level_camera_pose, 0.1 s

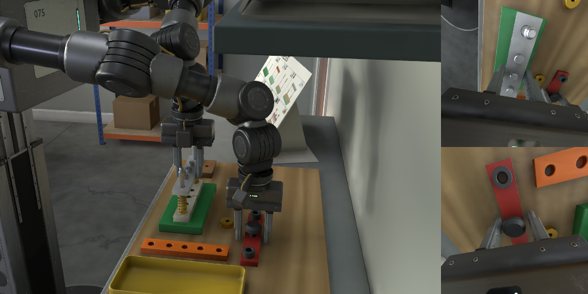R 71 562 827, 0 100 0, -99 0 15, 48. L -68 474 947, 0 100 0, 99 0 -15, 36. Base. Camera 588, 0 40 92, 100 -1 0
R518640457500600500401500515048 L483619487500600500599500485036 B500500500

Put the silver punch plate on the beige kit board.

R518641457500600500401500515048 L483619487500600500599500485026
